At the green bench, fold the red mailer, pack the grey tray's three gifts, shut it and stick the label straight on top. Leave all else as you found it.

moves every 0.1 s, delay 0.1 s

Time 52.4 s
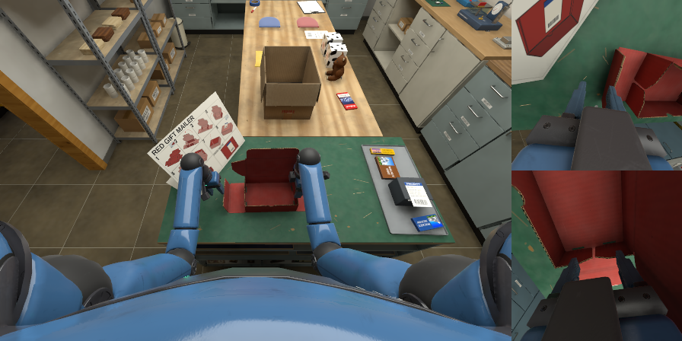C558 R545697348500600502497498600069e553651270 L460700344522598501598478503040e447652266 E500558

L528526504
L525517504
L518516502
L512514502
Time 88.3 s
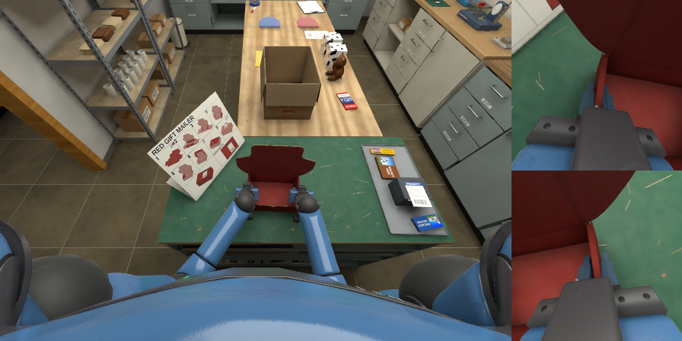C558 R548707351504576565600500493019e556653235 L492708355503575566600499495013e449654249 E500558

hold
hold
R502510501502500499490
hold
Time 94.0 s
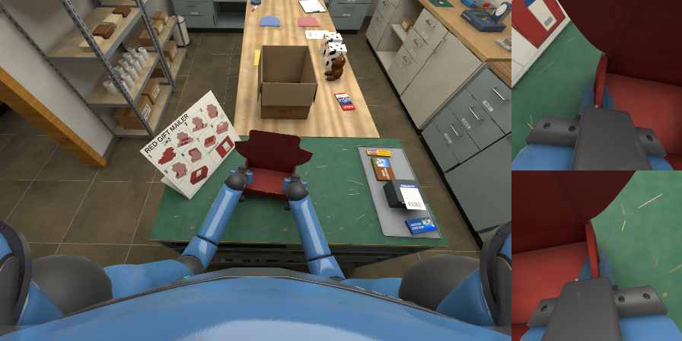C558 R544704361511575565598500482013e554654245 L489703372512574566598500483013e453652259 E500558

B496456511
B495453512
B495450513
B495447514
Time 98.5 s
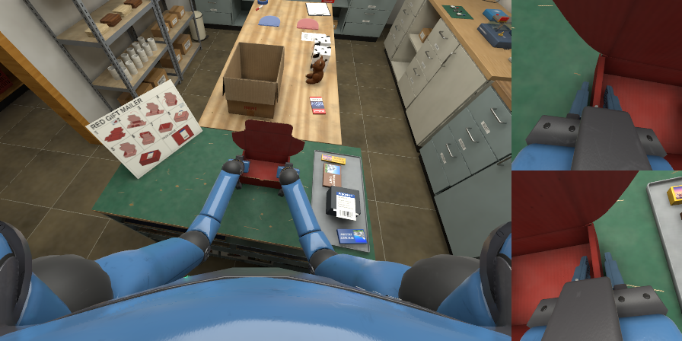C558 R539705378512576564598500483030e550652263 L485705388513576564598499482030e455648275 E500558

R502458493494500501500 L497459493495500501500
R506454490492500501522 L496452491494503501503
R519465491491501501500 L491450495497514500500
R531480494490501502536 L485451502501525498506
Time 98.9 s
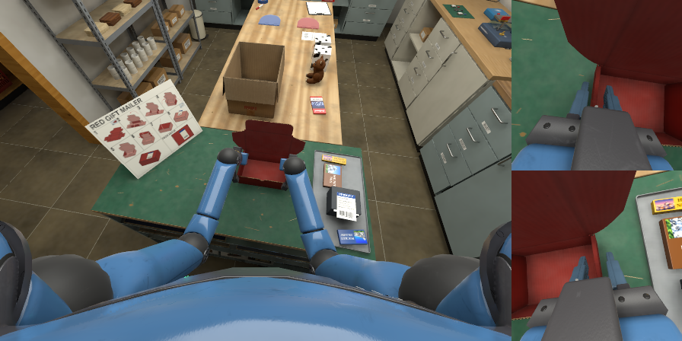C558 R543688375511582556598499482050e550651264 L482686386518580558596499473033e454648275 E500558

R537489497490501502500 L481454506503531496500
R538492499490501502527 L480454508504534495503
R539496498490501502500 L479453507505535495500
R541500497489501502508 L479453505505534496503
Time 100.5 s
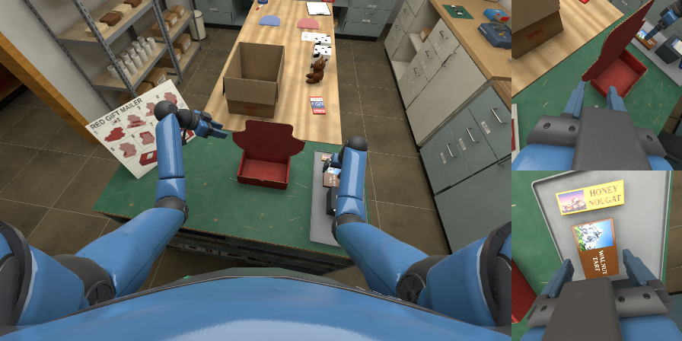C558 R594700370504599514598499478094e568642286 L468651389565570530543498410042e440636297 E500558

R501499499
R501499498 L501499499
R500499498
hold
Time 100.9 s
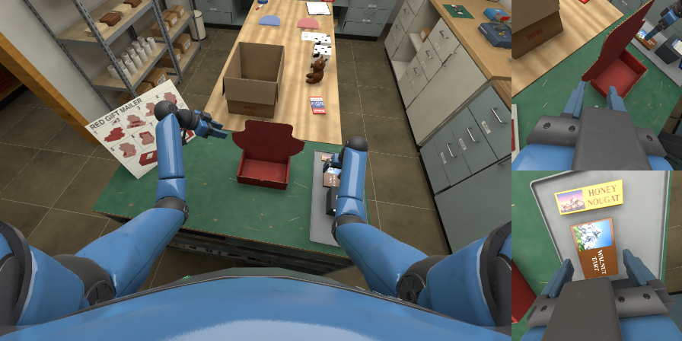C558 R594699369504599514597499478094e567643285 L468651389565570530543498410042e439637296 E500558

L500500499
hold
R500503501
R501511502
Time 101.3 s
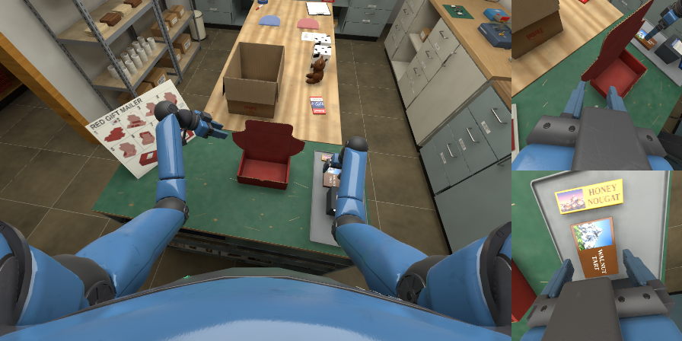C558 R594700369504599514597499478094e568643285 L468651389565570530543498410042e439637296 E500558

R502517502
R501520502
R500519501
R500516500
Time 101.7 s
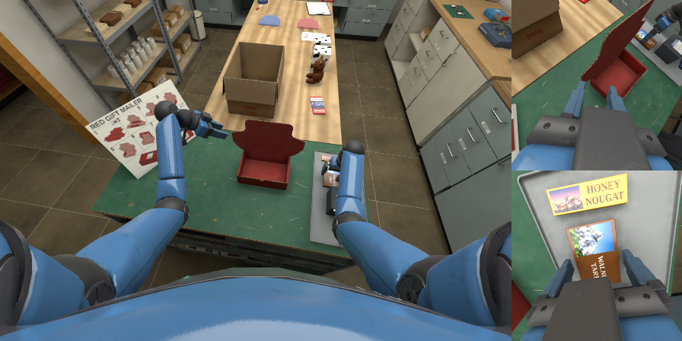C558 R594708370504599513597499478094e568642287 L468651389565570530543498410042e439637296 E500558

R500510500501501500500
R500504500
hold
hold
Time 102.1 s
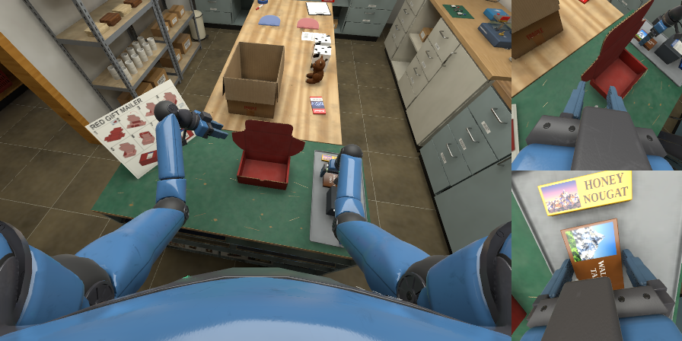C558 R594711370504599514597500477094e568642287 L468651389565570530543498410042e439637296 E500558

hold
hold
hold
R500499500
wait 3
R500499500500500500460
R500499500500500500460
R500500500500500500460
hold
R500500500500500500460
R500500499500500500490
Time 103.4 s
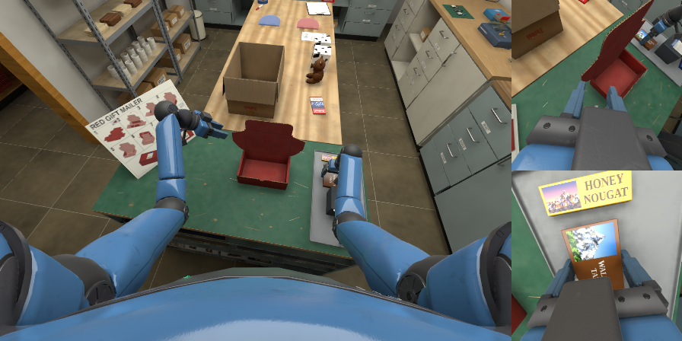C558 R594711370504599514597500477085e568642287 L468651389565570530543498410042e439637296 E500558

R500492499500500500490
R499477499500499500490
R492464498501495499500
R477459494504487498500
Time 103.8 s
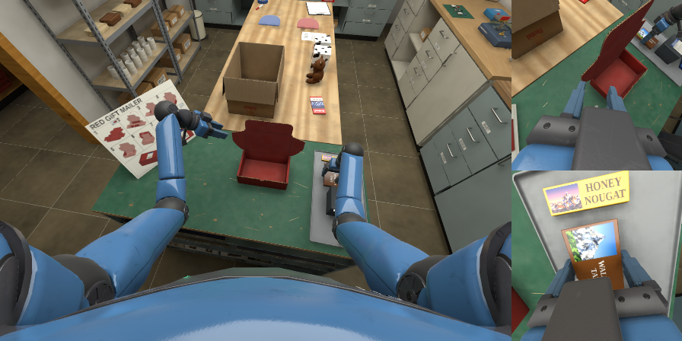C558 R594704370504599515598499478085e567643284 L468651389565570530543498410042e439637296 E500558

R463459490507480497500
R454461487508476496500
R451464487508473495500
R449468489508472495500
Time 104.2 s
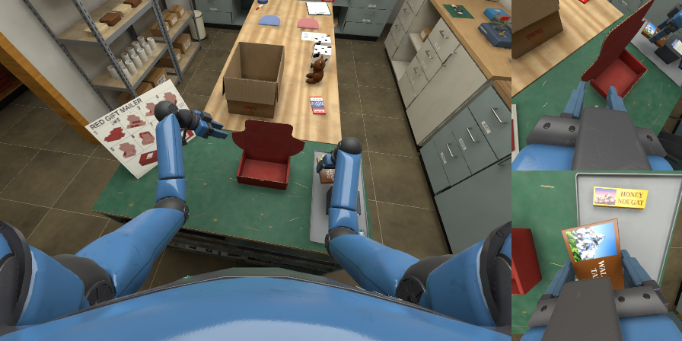C558 R577687366503597526599494509085e559649273 L468651389565570530543498410042e439637296 E500558

R449473491507473496500
R449479495505472496500
R448487499502471496500
R447495503500471496500
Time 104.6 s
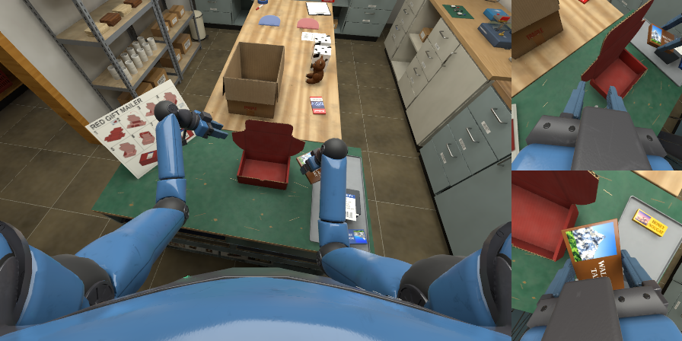C558 R555676363497594535586485548085e554650268 L468651389565570530543498410042e439637296 E500558

R447503508498471496500
R447512512496471496500
R447519515494471496500
R446523517493471496500
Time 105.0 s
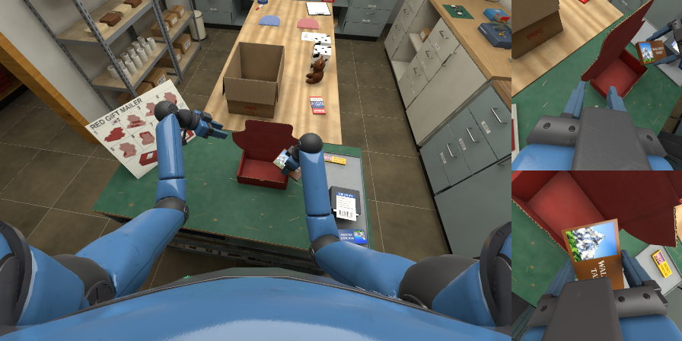C558 R532679367489596527556483581085e548647278 L468651389565570530543498410042e439637296 E500558

R451522517493473496500
R459518514494478496500
R472512509496485497500
R488504503499493499500
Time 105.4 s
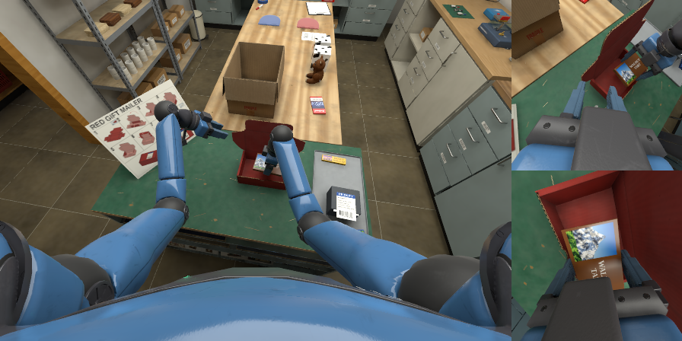C558 R512689373488599512521491597085e540639290 L468651389565570530543498410042e440637296 E500558

R498500500
hold
hold
hold
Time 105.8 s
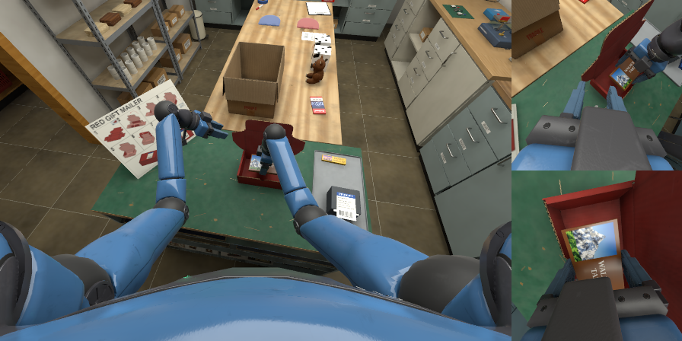C558 R510689374488599512517491598085e540639291 L468651389565570530543498410042e439637296 E500558

hold
R500500501
hold
R500499500
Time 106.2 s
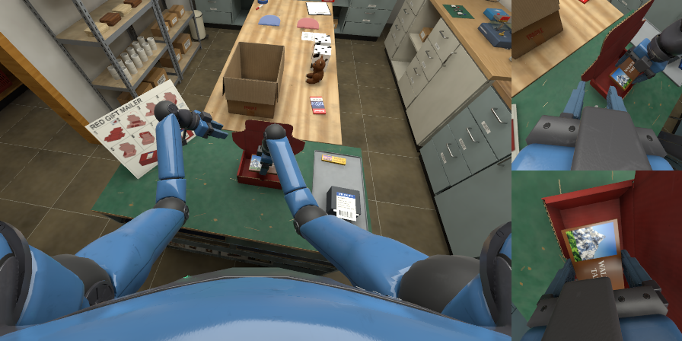C558 R510690374488599511518491598085e540639291 L468651389565570530543498410042e440637296 E500558

hold
hold
R501509502496500501500
R501520504492500501500
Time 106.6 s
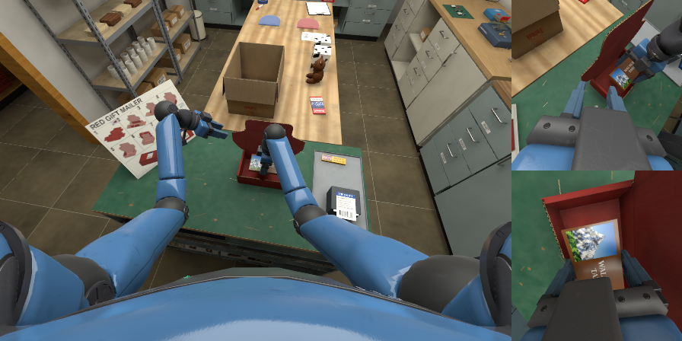C558 R510690374488599511518491598085e540638293 L468651389565570530543498410042e439637296 E500558

R501528504494500501500
R501534502497500501500
R501533500
R500527499
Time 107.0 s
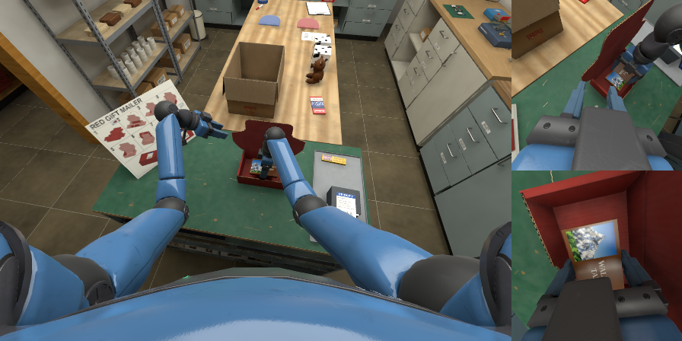C558 R511704375486599502518500598085e539634298 L468651388565570530543498410042e440637296 E500558

R500518499
R500509499
R500503500
hold
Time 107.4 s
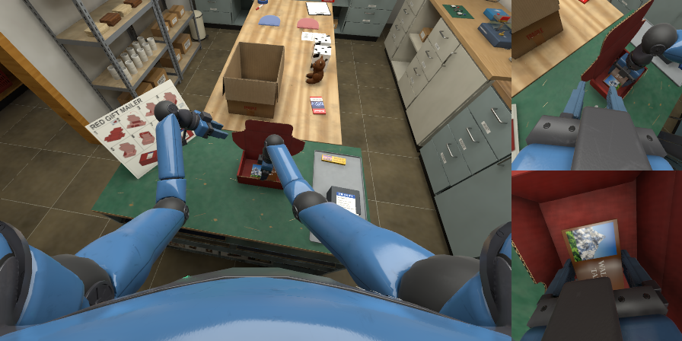C558 R511711376486599503518500598085e539633299 L468651389565570530543498410042e439637296 E500558

hold
R500501499500500499510
R500501499500500499507
hold
hold
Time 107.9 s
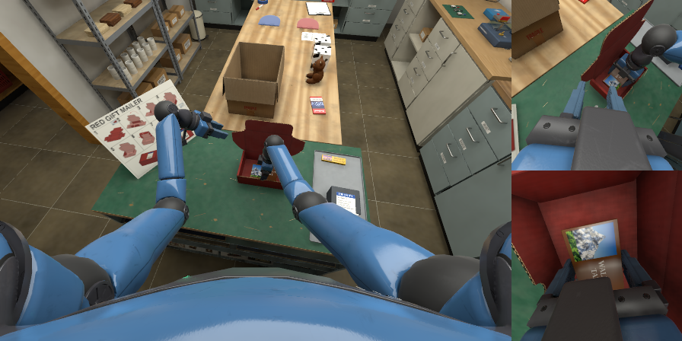C558 R511711376486599503518500598092e539633299 L468651389565570530543498410042e439637296 E500558

R500497500
R500483500
R500468499
R500457497503500500500
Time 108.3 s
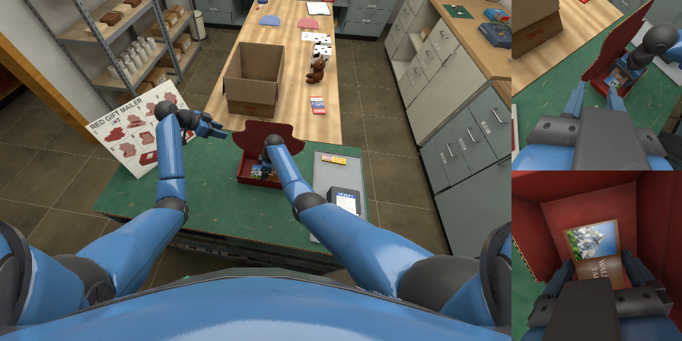C558 R511706375487599503518499598092e539635297 L468651389565570530543498410042e439637296 E500558

R501452493506500499500
R512461483507500498500
R526477473505499498495
R539490467502498498500
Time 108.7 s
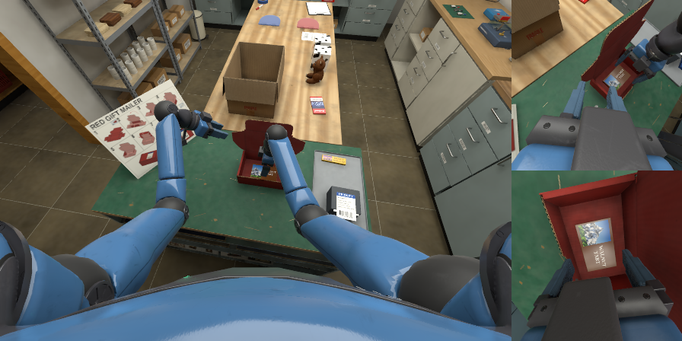C558 R514689370488599512517491598092e543643285 L468651389565570530543498410042e440637296 E500558

R546497465500498497493
R548500463499498497500
R549500463499498497497
R549500463499498498500
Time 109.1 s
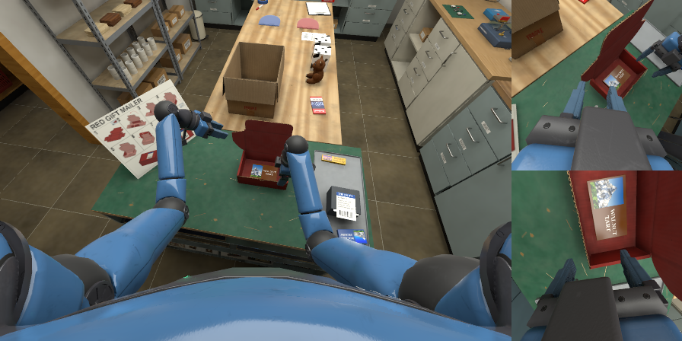C558 R534687355491599512514489598082e551650269 L468651389565570530543498410042e439637296 E500558

R548499463499497498497
R548499462499497497500
R548500463499498497497
R548500463499498497500
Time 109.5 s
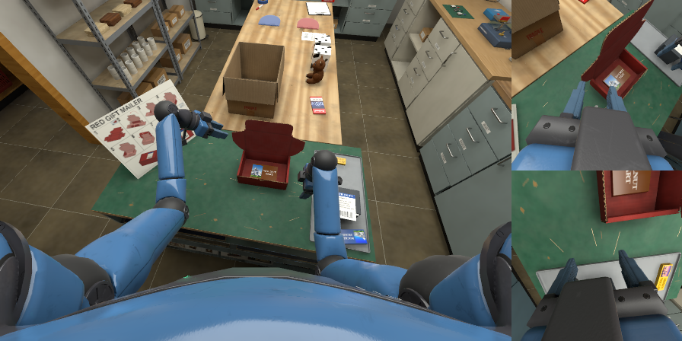C558 R555686339494599511510489599076e555653254 L468651389565570530543498410042e439637296 E500558

R548500463500498497500
R549500462500498497500
R549500462499498497495
R548499463499498497500
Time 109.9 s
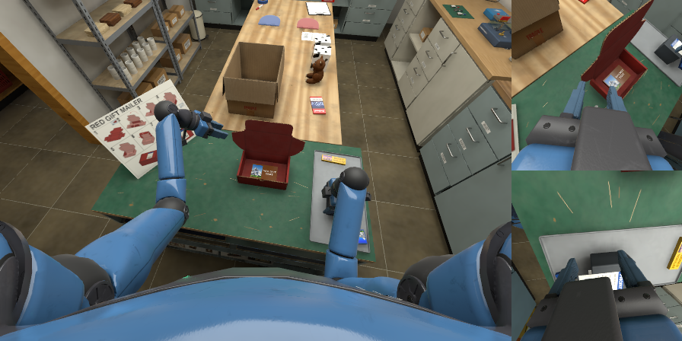C558 R576686323497599512506489599071e554654243 L468651389565570530543498410042e439637296 E500558

R548499463499498497497
R548500463499498497500
R548501463499498497500
R541509469497498498500
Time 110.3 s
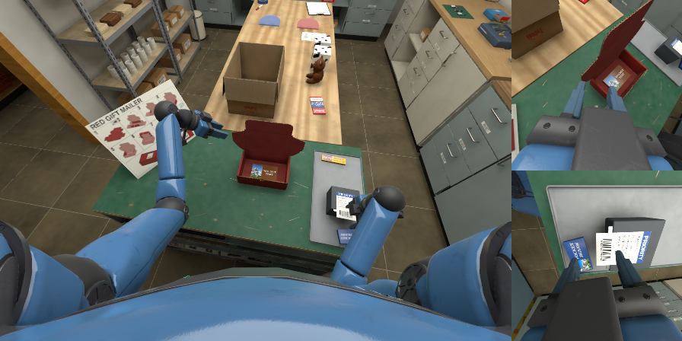C558 R597686307500599511503489599068e551654240 L468651389565570530543498410042e439637296 E500558

R531521476495498499500
R519531486493499499500
R507534495492500500500
R501524499494500500500
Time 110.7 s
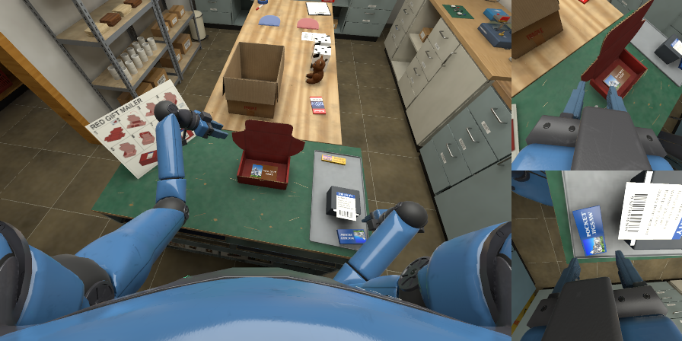C558 R608696298500600503501497600068e552654242 L468651389565570530543498410042e439637296 E500558

R500509500
hold
hold
R500500499
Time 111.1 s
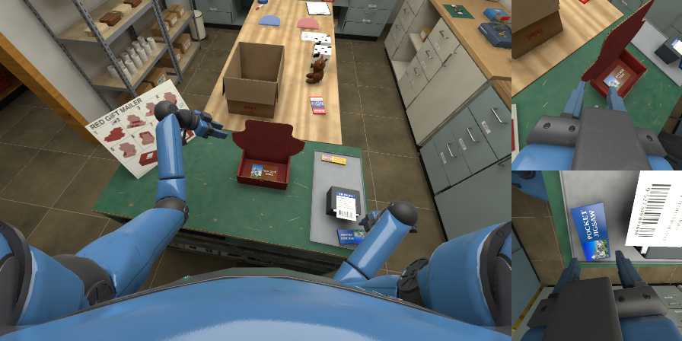C558 R608700298500600500501500600068e553654242 L468651389565570530543498410042e439637296 E500558

hold
hold
R500500499
hold
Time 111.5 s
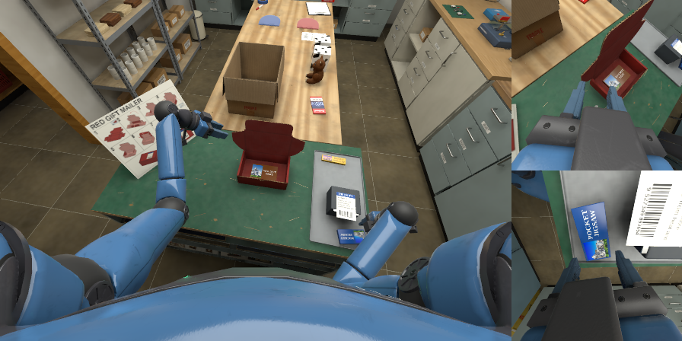C558 R608700298500600500501500600068e553654242 L468651389565570530543498410042e439637296 E500558

hold
R500507500
R500515501500499500500
R500520501
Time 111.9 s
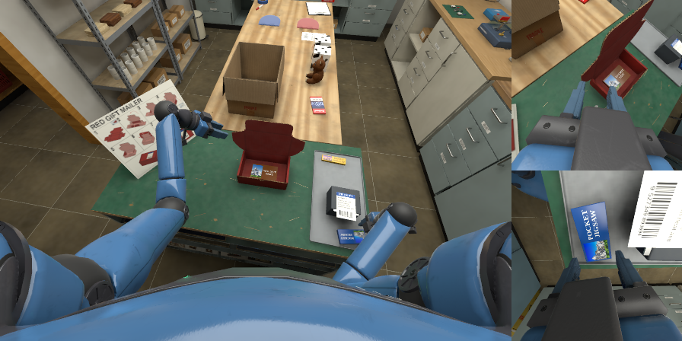C558 R608703298500600500500500600068e552654242 L468651389565570530543498410042e439637296 E500558

R500521500501499500500
R500517500
R500512500
R500506500
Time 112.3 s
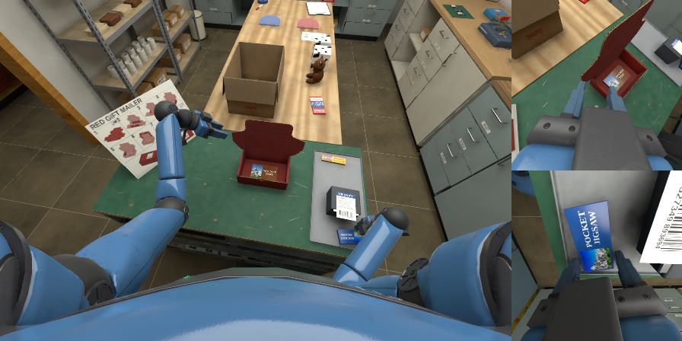C558 R608711298500600500499500600068e552654241 L468651389565570530543498410042e439637296 E500558

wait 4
R500499500
R500499501
hold
hold
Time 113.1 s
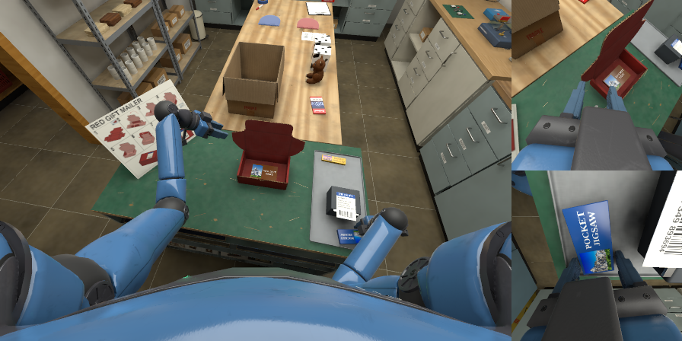C558 R608711298500600500499500600068e552654241 L468651389565570530543498410042e439637296 E500558

hold
R500500499500500500460
R500500499500500500460
R500499500500500500460
hold
R500500500500500500460
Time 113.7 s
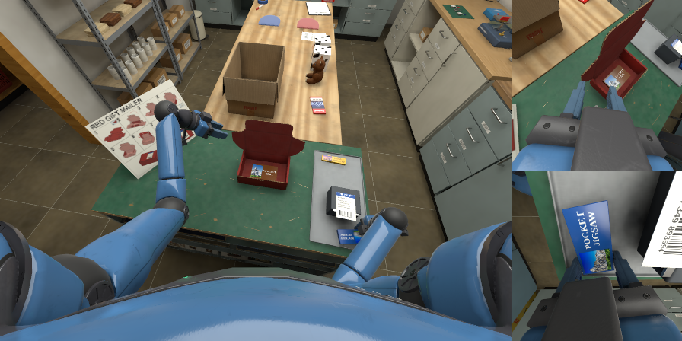C558 R608711298500600500499500600057e552654241 L468651389565570530543498410042e439637296 E500558

R500500500500500500490
R500492500500500500490
R500477500500500500490
R500462500502500500500
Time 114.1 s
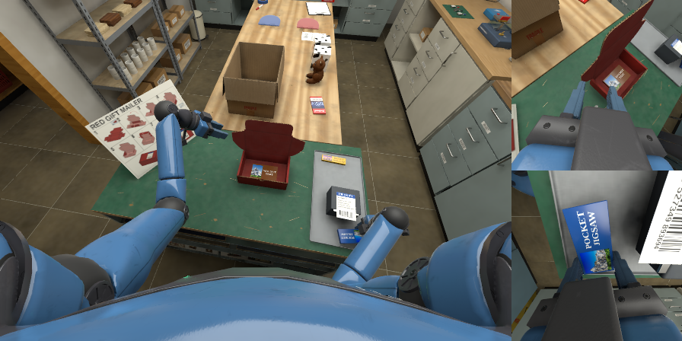C558 R608707298500600501499499600056e552654241 L468651389565570530543498410042e439637296 E500558

R500450500505500499500
R494453504506500499500
R483466512506501500500
R472480523504502500500
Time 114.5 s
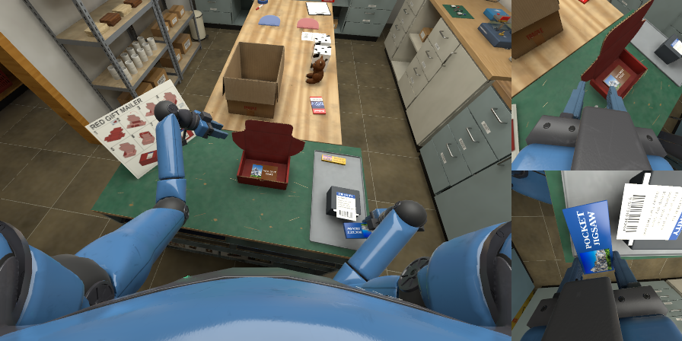C558 R605688301502600509500491600056e551654241 L468651389565570530543498410042e439637296 E500558

R463493531501502500500
R457500536500502501500
R456502537500502501500
R456503537501503501500
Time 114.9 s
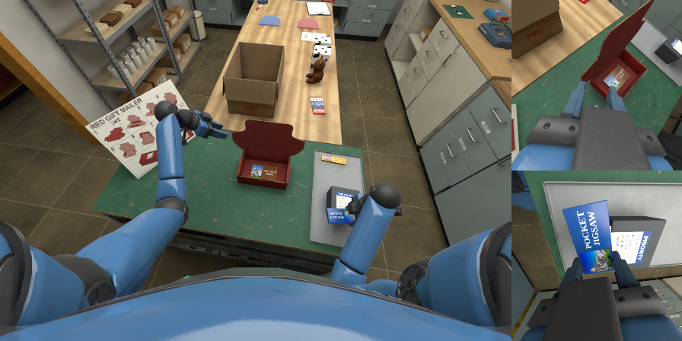C558 R587686315503600509503491600056e553654242 L468651389565570530543498410042e439637296 E500558

R456503537501503501500
R456502536500502501500
R456502536500502501500
R456502537500503501500
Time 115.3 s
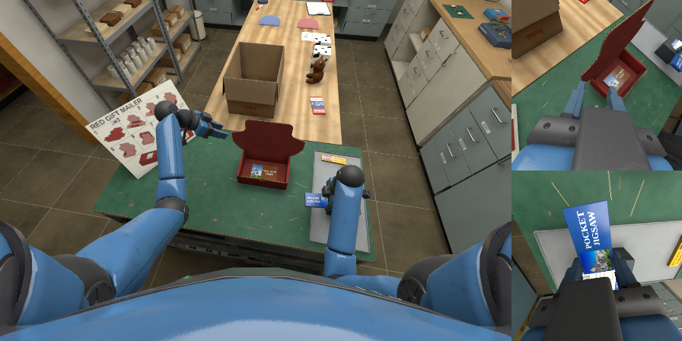C558 R568687332503600509507490599056e555653251 L468651389565570530543498410042e439637296 E500558

R455502537500503501500
R455502537500502501500
R456502537501502501500
R456501537501503501500
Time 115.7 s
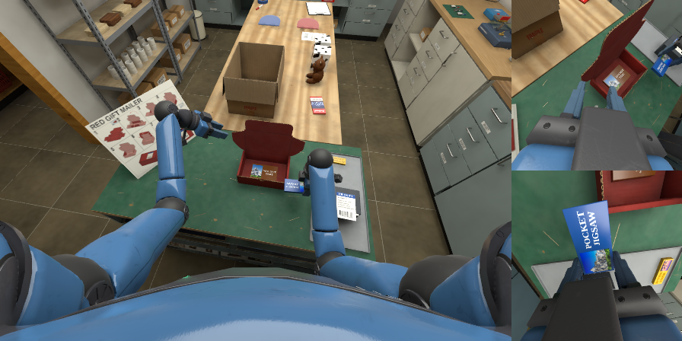C558 R549688348503600509511491599056e553651265 L468651389565570530543498410042e439637296 E500558

R456501536500503501500
R456501537500502501500
R456502537500502501500
R459502534500502501500
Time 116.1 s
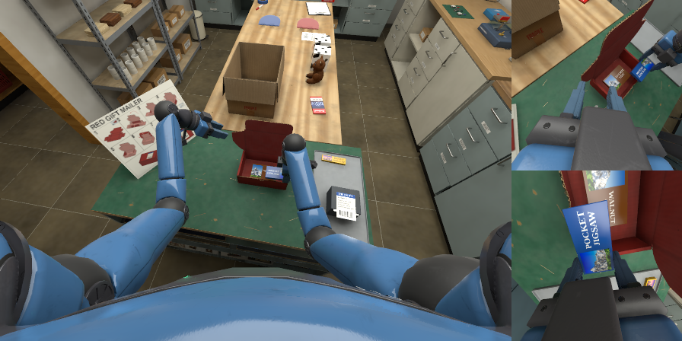C558 R529689364502600508515491598056e545645282 L468651389565570530543498410042e439637296 E500558

R466501528501502501500
R478500518501502501500
R491499508
hold
